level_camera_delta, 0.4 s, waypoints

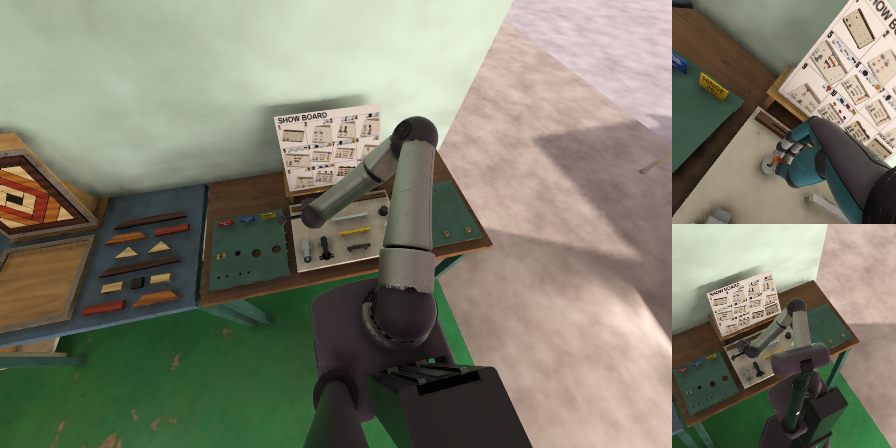R -107 804 490, 0 100 5, -21 -5 98, 0, tips 15 37 124, 24 52 125, 5 51 125, -10 43 55, -22 42 51. Base. Head -12 60. Camera 1752, 0 87 50, 100 0 0

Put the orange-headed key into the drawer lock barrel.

R499507503496495496500t502515494i498493497m500491496r500500500l500500500
